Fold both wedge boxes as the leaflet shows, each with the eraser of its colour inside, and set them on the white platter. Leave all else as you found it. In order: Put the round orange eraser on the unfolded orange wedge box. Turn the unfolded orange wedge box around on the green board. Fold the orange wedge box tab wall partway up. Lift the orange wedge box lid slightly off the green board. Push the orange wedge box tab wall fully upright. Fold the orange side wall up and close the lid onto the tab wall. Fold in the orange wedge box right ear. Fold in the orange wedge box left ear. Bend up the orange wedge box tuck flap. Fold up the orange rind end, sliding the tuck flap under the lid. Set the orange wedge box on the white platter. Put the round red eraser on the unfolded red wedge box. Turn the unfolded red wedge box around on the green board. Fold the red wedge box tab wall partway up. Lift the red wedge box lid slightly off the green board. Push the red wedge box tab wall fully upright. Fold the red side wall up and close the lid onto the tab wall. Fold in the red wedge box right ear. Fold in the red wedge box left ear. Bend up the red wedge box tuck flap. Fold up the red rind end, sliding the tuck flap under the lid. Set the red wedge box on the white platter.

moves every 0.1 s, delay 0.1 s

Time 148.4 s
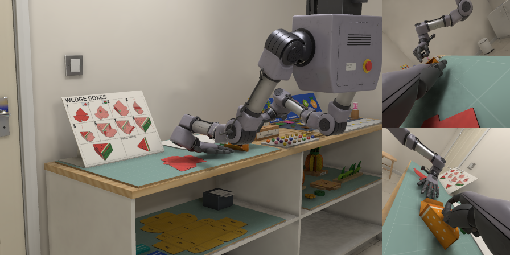C510 R567617823465593491410464476000t533578595i526610621m505540564r489537559l473536554e646591768 L527638780530593522425538445030t556396574i530357597m505346602r480355597l456378585e546587702

R503500501 L501501502
R512501502500502500500 L504503508500501500500
R519503503500503501500 L507506513
R519505503 L510507518500502500500
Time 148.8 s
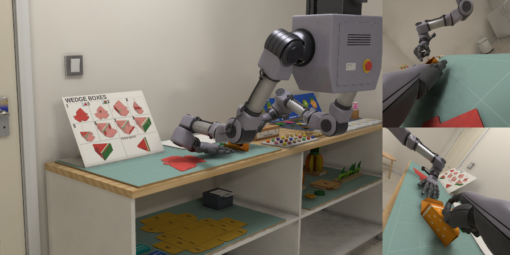C510 R570617823465593491410464477000t533578595i526610621m505540564r489537559l473536554e648591768 L528639782530593522425538446030t556396574i530357597m505346602r480355597l456378585e546587703

R514507502499501501500 L511507518
R506509502 L509506518500502500500
R502511501500501500500 L506503514m500504503
R500512500 L504496508499501501500i500503503m500504503
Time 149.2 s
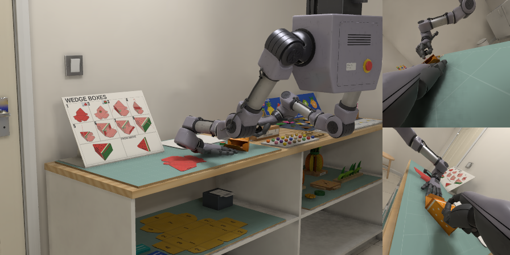C510 R574620825464593491410463479000t533578595i526610621m505540564r489537559l473536554e654592768 L532642790532592522424538448030t556396574i530356597m505346601r480355597l456378585e547582713

R500510499 L504491504m500502501
R501507499 L506489506i500500499
Ri500498501 L507488508m500498498
L507487510
